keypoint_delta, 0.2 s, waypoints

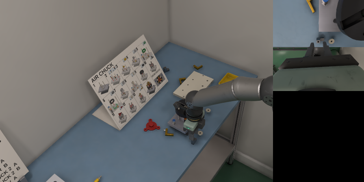R 148 1189 915, 0 100 0, 56 0 83, 31. Base. Camera 1256, -6 70 71, 100 9 0

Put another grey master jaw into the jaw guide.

R500504499499500501499499501 B500500500
